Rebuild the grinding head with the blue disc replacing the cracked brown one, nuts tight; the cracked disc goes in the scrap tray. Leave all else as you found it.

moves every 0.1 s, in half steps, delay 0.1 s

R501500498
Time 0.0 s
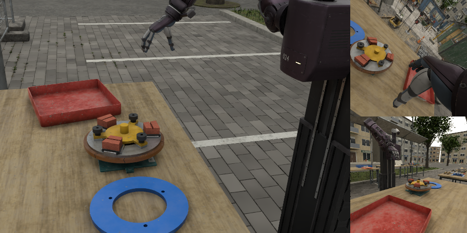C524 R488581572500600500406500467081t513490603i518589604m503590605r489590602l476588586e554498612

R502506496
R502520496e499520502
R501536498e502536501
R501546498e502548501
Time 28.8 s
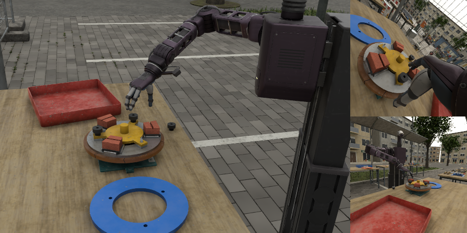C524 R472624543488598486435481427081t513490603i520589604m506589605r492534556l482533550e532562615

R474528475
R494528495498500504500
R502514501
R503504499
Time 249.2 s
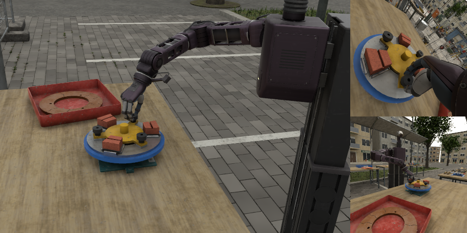C524 R470632540500600500431500427020t502523603i520554605m508558605r492534548l482535544e527574607

R498500499500566500500t521533485i497487495m497480491
R498498499500566500500
R498498499500558500500t524533484r500501500
R498498499500542500500
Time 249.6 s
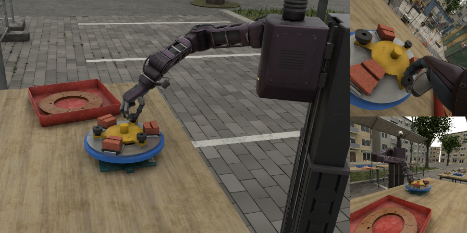C524 R469632539500600500406500465019t500524602i521553604m505558605r492535547l481535543e527578605

R503500499500494500500t525534484i497487495
hold
hold
R502500496t523534483i496484494
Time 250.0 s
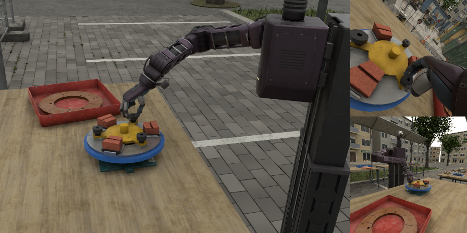C524 R469632540500600499406500465020t503523603i521554604m505557605r492536547l481535543e527579605

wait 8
Rt516527490i498487496m500485494
Rt507509499i499496499m500495499
Rt500499500i500501500m500501500
Rt501497500i499503500m499503500
Rt502495500i500505500m500505500
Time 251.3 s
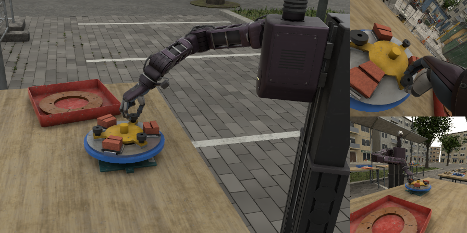C524 R469632540500600499406500466022t501522603i520555605m505558606r492536547l481535543e527579605

Rt507487501i500514501m500512500r500500501l501498502
Rt511487501i500515500m501509500r500498505l501497503
Rt508493501i500507500m501504500r500499504l500499503
Rt505499501l500499502
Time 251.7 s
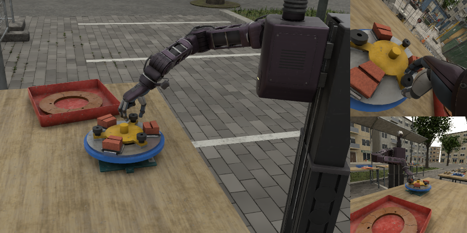C524 R469632540500600499406500466044t507511604i520568605m505568606r492535549l482534544e527579605

Rt502502501i500497500r500500502l500500502
R501496498
R502482496i500499500
R503468495500498500500r500500502l500500501
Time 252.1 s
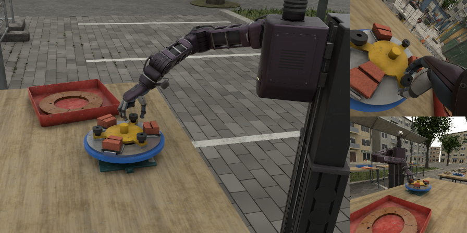C524 R469632540500600499406500466045t512510605i520568605m506568606r492534552l482533547e527579605

R506462483500482500500l500500501
R510464469502462501500l500500501
R514476456502444501500r500500501l500500501
R515490449500434500500r500500501l501500501
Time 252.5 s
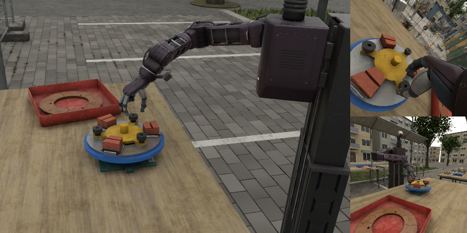C524 R470624535500600500413500450045t513511605i520567605m506568606r492534554l482533548e525575605

R514498445500430500500l501500501e481484478
R516500446500432500500e477486469
R516500446500432500500l500500501e478498466
R516498446500432500500
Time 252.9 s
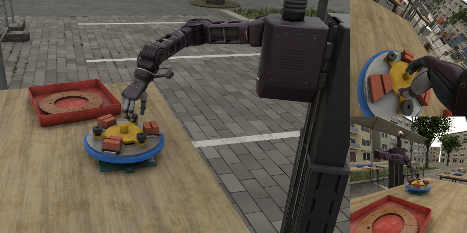C524 R473624524500600500448500414045t513511605i520567605m506568606r492534555l482533549e521571600

R516500446500430500500
R516500446500430500500
R516500446500430500500
R516502446499432502500
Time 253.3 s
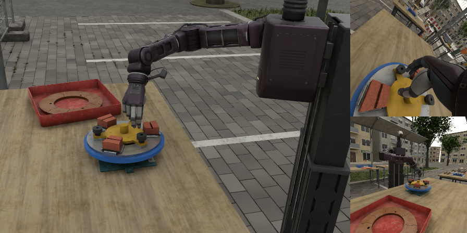C524 R476624514501600501496501400045t513511605i520567605m506568606r492534555l482533550e516574590

R516516452499442502500
R512532464500456500500
R507536481500474500500
R503532493
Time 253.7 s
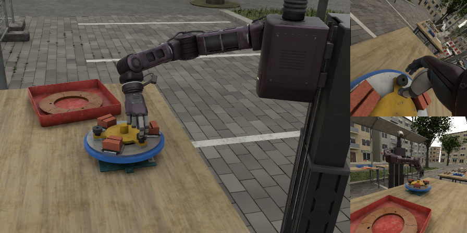C524 R479629505501600500534500406045t513511605i520567605m506568606r492534555l482533550e513579575

R503518499
R502506501
hold
hold
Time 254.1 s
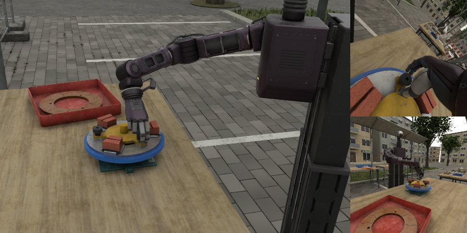C524 R479632505500600500536500407045t513511605i520567605m506568606r492534555l482533550e513581573

R503498499502500501500t500506500i500494500m500494500
R504498502t500512500i500488500m500488500
Rt500512500i500488500m500487500
Rt500512500i500489500m500489500
Rt501505498i499498499m500497498
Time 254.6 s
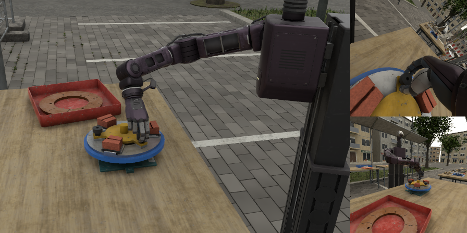C524 R479632505500600501535500407027t513520605i520559606m506559606r492534555l482533550e513581573

Rt502519493i498492497m499492495r500500498l500500498
R502500501t504532485i498486494m499486492
Rt504532486i498484495m499485493r500500498l501500498
R503498497499498502500t504533486i498480494m500482493r500500498l501501498
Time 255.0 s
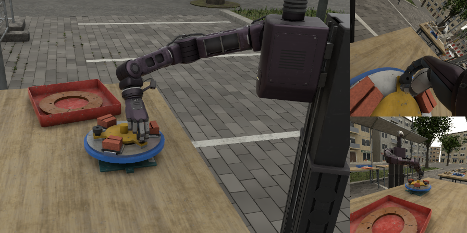C524 R479632505500600501535501406024t513522604i520559605m505558605r492534554l482533548e513581573

Rr500500498
Rt503532485r500500498l500500498
Rr500500498l500500498
R504498500
Rt503534484m498484493r500500498l500500498
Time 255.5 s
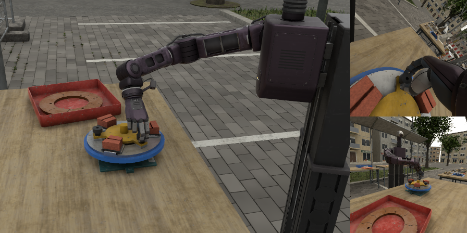C524 R479632505499600500536500407023t514522604i521558605m506557605r492534550l482534545e513581573

hold
Rr500500498l500501498
hold
R503498499500504500500
R503498497500516500500i496481493r499501499e500494513
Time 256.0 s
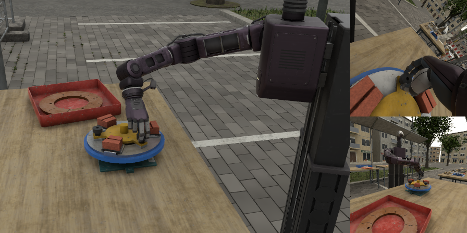C524 R479632505499600500536500407022t513522604i521558605m504556605r492534548l482534543e513581574

R503498497500530500500
R505498498500546500500
R505498498500560500500
R503498497500564500500e505478537
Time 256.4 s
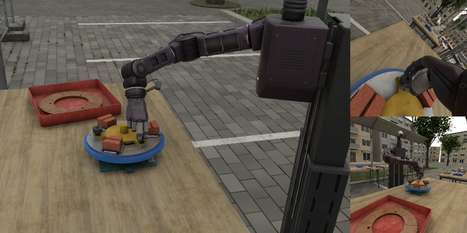C524 R480632505500600500516500401022t508523604i520557605m504556605r491535547l482535543e514580579

R502498496500566500500
R500498496500566500500t516533485i498484494m500482492r500501499
R497496497500566500500
R497496497500566500500t522532485i497487495
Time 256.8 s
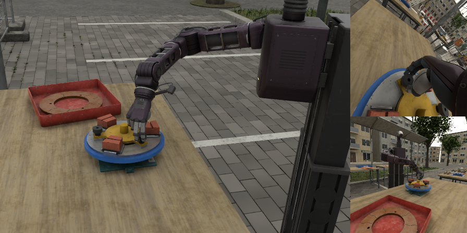C524 R480632505500600500471500404018t499524602i521553604m505557605r491535547l482535543e515576585

R499496497500562500500t524532485
R503498499500494500500t527532485
Rt528531485i495485494
Ri496481493m500487494
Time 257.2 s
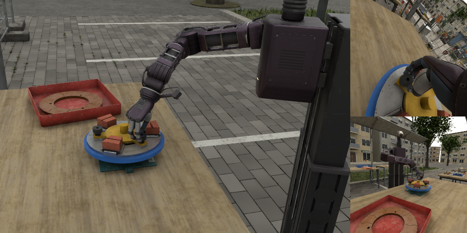C524 R479632505500600500446500416016t501527602i521555605m504554604r491536547l482535543e515576586

hold
hold
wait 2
Rt521531484i497479491m500489495
R505498498500500500500
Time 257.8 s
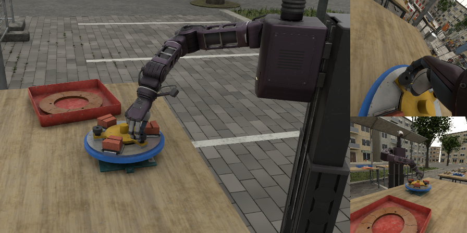C524 R478632505499600500452500412016t504526602i520557605m504552604r491536547l482535543e515575586

hold
hold
R510498493i496477491m501492496
Rt516527488i496480493m500493497
Rt508512497i498492498m500497499
